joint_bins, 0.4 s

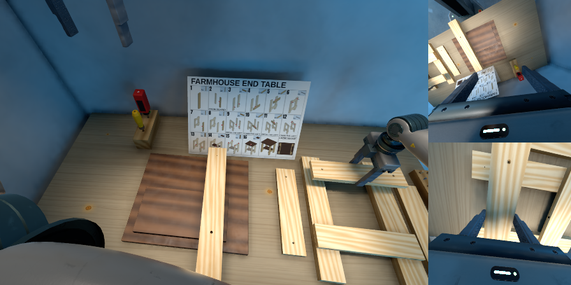R joints 53 42 -63 78 -117 85 108, 658 -359 107, 1 -1 -100, -98 -22 -1, 77. L joints 124 66 -92 111 115 -111 50, 469 399 590, 0 0 -100, 0 100 0, 128. Torso joints 806. Base. Head 19 53. Camera 126 24 802, 57 19 -80, 32 -95 0

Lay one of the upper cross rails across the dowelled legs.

137 97 125 65 124 112 100 133 128 128 128 128 128 128 128 255 128 128 128 128 128 128
